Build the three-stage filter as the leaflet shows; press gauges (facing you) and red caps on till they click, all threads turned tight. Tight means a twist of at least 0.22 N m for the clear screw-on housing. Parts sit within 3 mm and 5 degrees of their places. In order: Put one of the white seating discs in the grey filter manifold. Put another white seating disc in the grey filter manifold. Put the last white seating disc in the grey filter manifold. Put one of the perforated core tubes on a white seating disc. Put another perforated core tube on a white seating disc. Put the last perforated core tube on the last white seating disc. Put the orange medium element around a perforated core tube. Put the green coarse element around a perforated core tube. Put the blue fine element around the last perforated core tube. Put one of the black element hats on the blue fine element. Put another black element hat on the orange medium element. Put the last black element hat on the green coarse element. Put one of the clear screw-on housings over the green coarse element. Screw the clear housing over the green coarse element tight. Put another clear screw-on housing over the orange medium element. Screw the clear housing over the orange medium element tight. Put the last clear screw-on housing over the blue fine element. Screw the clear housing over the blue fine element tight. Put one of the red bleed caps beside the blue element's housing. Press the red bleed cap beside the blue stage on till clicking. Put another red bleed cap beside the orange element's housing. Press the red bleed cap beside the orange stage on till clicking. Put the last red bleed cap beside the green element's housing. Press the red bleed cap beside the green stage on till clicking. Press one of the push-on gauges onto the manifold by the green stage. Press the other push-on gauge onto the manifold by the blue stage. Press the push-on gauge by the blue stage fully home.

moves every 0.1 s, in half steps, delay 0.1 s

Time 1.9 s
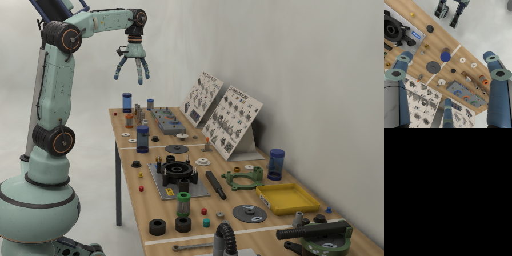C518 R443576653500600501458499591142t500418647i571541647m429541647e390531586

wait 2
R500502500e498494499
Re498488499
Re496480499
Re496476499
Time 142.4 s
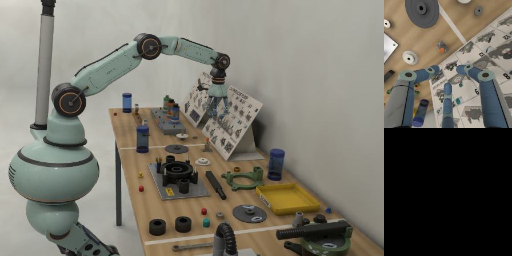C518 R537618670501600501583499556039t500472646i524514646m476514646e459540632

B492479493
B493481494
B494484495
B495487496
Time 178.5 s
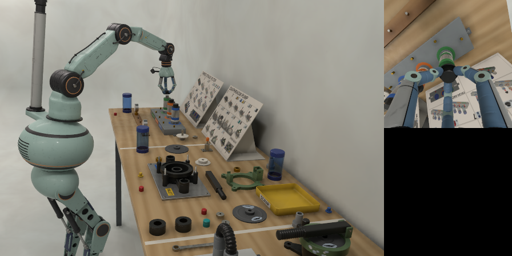C518 R469621804504600505570494571024t500481646i519510646m483510644e411537738

R503500500498442506500
R503502500498452503500
R501500498498464503500
R501500498499478502500
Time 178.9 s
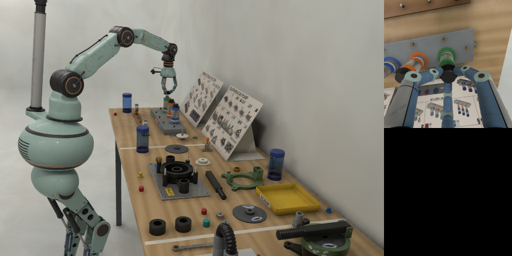C518 R470621804498600503532497595024t500481646i519510646m483510644e413540739

R501500498499490502500
R500500500
hold
hold
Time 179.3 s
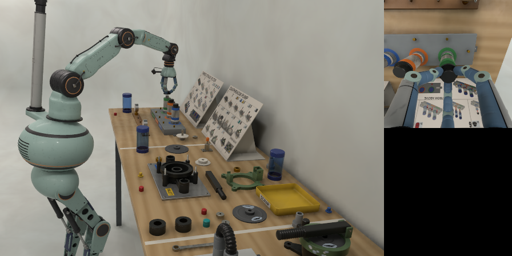C518 R470621803497600503525498597024t500481646i519510646m483510644e414541739

hold
R503510500
R503520500502500501500
R502526501t499506498i492496497
R500524500
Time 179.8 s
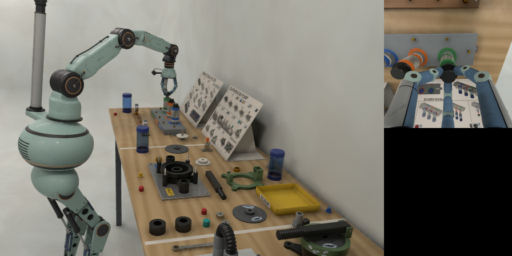C518 R470623804497600503525498597024t500481646i519510646m483510644e414542740

R500520500
R500514500
R500508500
hold
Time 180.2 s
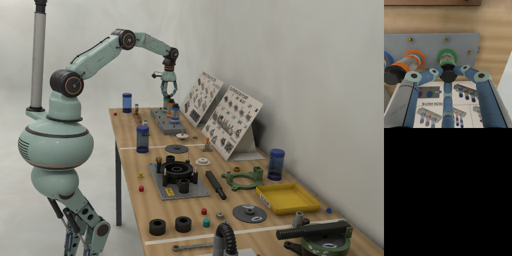C518 R470627804497600503525498597025t500480647i519510647m483510644e415543740

hold
R500506500
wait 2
R500502500t500503499i496498499m505497498
R500498500t500499500i499500500m501500500
Rt500498500i502501500m498501500
Rt500496500i504502500m497502500
Rt500493499i505503499m494503500
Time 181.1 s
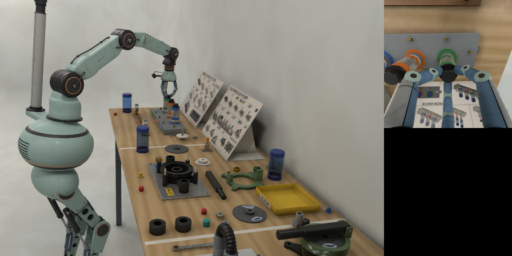C518 R470626804496600503525498597028t500479647i520511647m482510645e415543740

Rt500494500m494504501
Ri502502500m497502501
Rm499501501
R500496500t500493500i505504500m494504501
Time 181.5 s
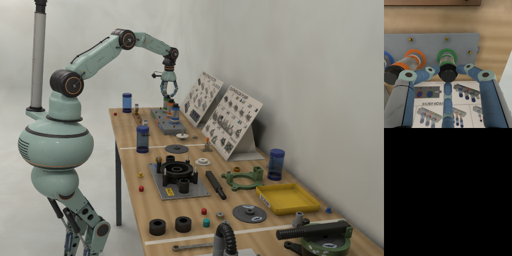C518 R470626804497600503525498597039t500472647i524513646m476514646e415543740

R499476502500498500500t500486500i512507500m487507501
R493454502500494500500
R470448510500482500500i508505500
R446456520498470499500
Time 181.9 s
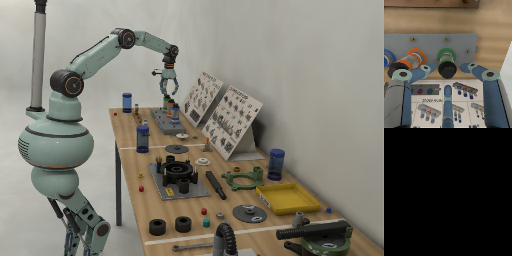C518 R469620804496600503522498598064t500460647i534519647m466519647e412540739

R428472527498466499500
R422482529498464499500
R420490528498464499500
R419494530500464500500
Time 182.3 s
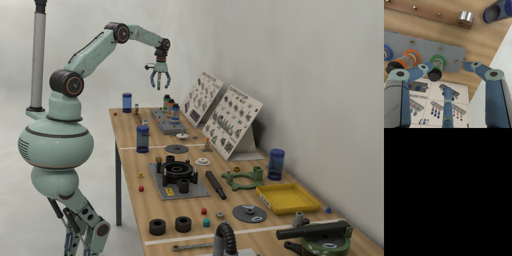C518 R453614810497600501496499600068t500458647i536521646m464520647e403533741

R420496531500466500500
R420498531500466500500
R422500529500464500500
R420502528500464500500
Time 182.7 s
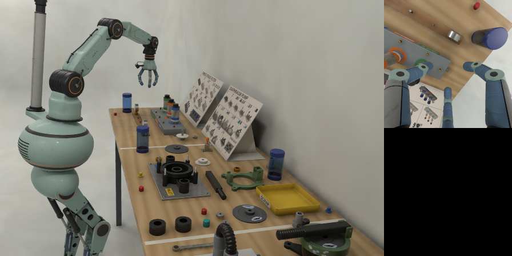C518 R436614817498600501470499595068t500458647i536521646m464520647e395530743

R420504528500464500500
R422506529501466498500
R420512531501466498500
R424518529500466500500
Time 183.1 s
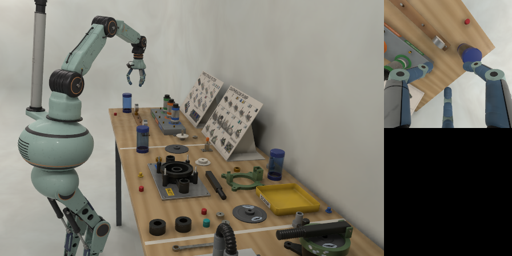C518 R418615823499600501445499584068t500458647i536521646m464520647e387529745

R436532523498468499500
R454540516500474500500
R474534508502484501500
R493522502
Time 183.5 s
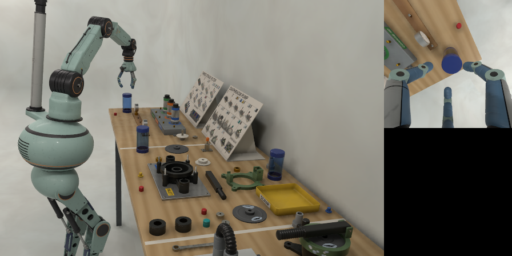C518 R406622827500600500428500570068t500458647i536521646m464520647e384531749

R500512500
hold
R500502500
hold
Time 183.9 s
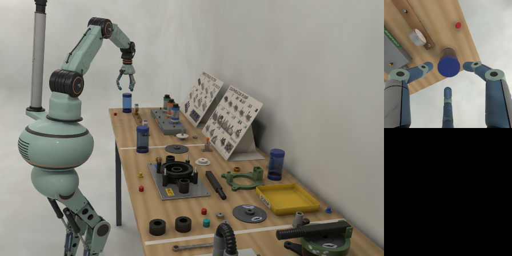C518 R405624828500600500428500569068t500458647i536521646m464520647e384531749

hold
hold
R499516502
R497532500
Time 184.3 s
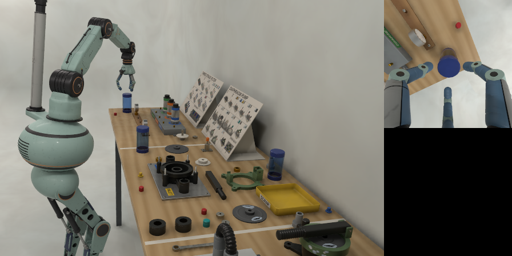C518 R405624828500600500428499569068t500458647i536521646m464520647e384531749

R497540500
R499540502
R500528500
R500514500
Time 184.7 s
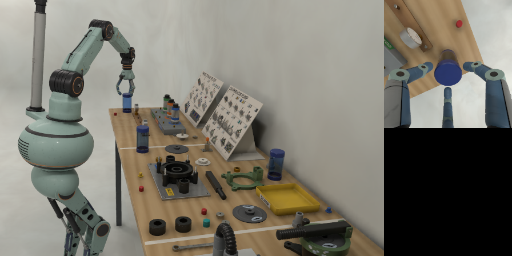C518 R405633828500600500428500569068t500458647i536521646m464520647e384534752

hold
R500504500
hold
hold
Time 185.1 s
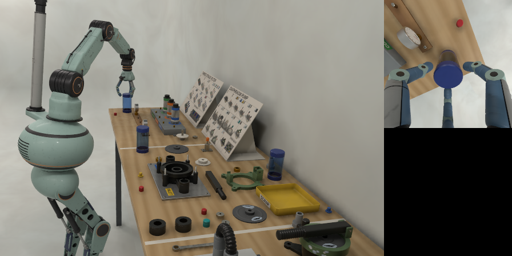C518 R405634828500600500428500569068t500458647i536521646m464520647e384535752

hold
Rt500505500i496498500m505498500
hold
Rt500505500i496498500
Rt500505500i496497500m504497500
Rt500505500i496497500m504497500
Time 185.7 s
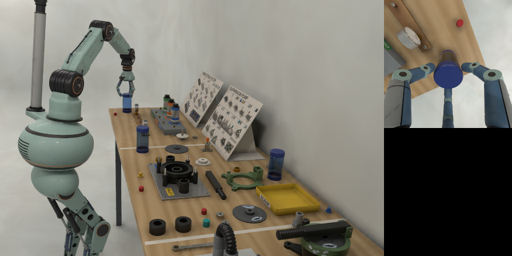C518 R405634828500600500428500569059t500463647i533519647m468519647e384535752

Rt500505500i496497500m504497500
Rt500501500i499499500m502499500
Rt500509497i488493496m512493496
Rt500518494i478487491m522488491
Rt500523491i472484487m528484486
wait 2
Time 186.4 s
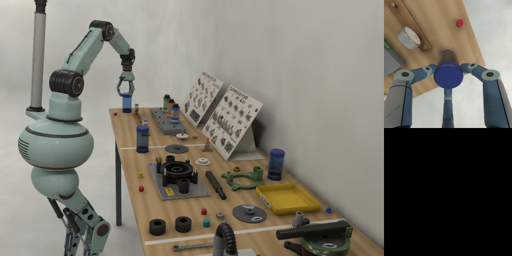C518 R405634828500600500428500569051t500467646i530518646m472517646e384535752

R500474500500496500500i473484487
R501446498500492500500
R507420498500482500500
R515406493500472500500
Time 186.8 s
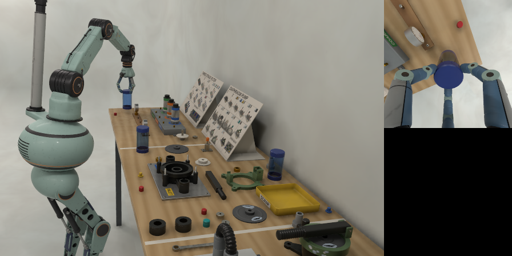C518 R406624828500600500423500564051t500467646i530518646m472517646e384531749

R527402490500468500500
R541406485498466499500
R557418480497466500500
R568426475499466502500
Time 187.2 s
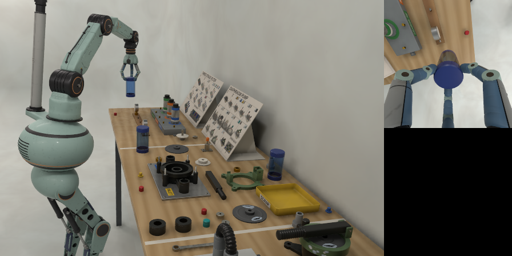C518 R414604824500600500409500542051t500467646i530518646m472517646e386526744

R580438472500466500500
R587452469500466500500
R592464466500466500500
R595472465500466500500
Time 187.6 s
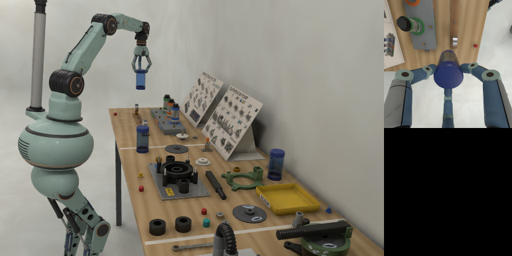C518 R433592817500600500401500517051t500467646i530518646m472517646e393526740

R595478465500466500500
R596484466500468500500
R598488465498468499500
R598492465498466499500
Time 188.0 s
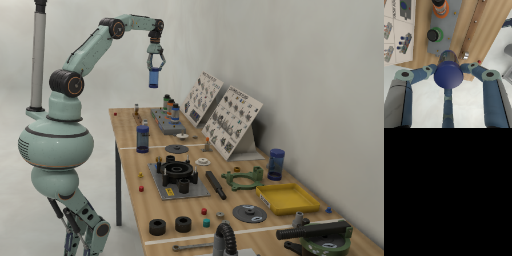C518 R451588811499600500400499495051t500467646i530518646m472517646e400530740

R588504468500468500500
R574516473501474498500
R545524483501482498500
R516528495500490500500
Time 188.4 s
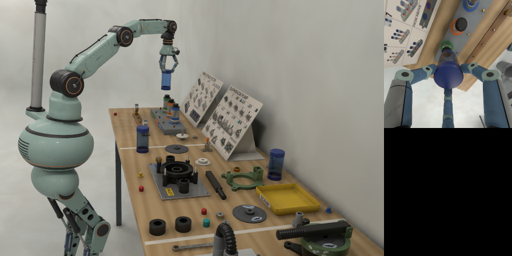C518 R470591804500600500404500472051t500467646i530518646m472517646e412540740

R503526500
R500520500
R500510500
hold
